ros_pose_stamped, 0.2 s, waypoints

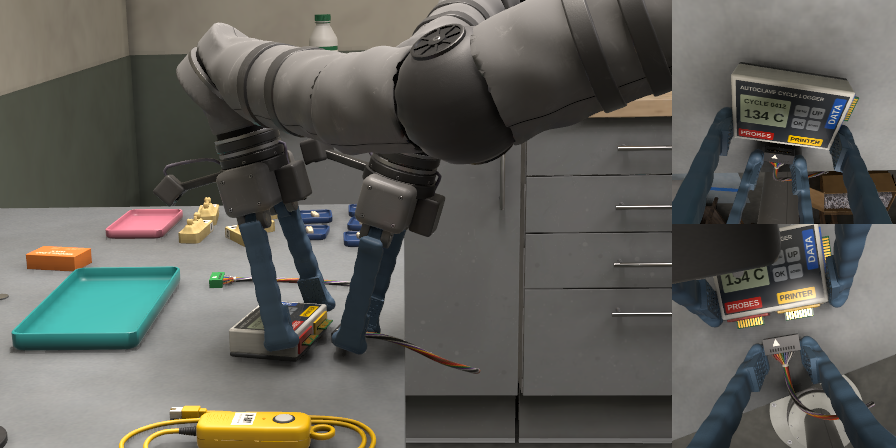R 515 44 24, 28 -1 -96, -4 -100 0, 33. L 576 43 31, -26 1 -97, -4 -100 0, 99. Camera 263 1030 367, 26 -94 -23, -97 -26 -3
right_pose: {position: {x: 0.5153, y: 0.0445, z: 0.0238}, orientation: {x: 0.990, y: -0.020, z: 0.141, w: 0.001}}
right_gripper: {position: 0.0333}
left_pose: {position: {x: 0.5764, y: 0.0429, z: 0.0313}, orientation: {x: -0.991, y: 0.021, z: 0.129, w: 0.000}}
left_gripper: {position: 0.0990}

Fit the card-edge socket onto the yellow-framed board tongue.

right_pose: {position: {x: 0.5208, y: 0.0252, z: 0.0238}, orientation: {x: 0.990, y: -0.020, z: 0.140, w: 0.002}}
right_gripper: {position: 0.0203}
left_pose: {position: {x: 0.5762, y: 0.0430, z: 0.0302}, orientation: {x: -0.991, y: 0.020, z: 0.130, w: 0.000}}
left_gripper: {position: 0.0880}
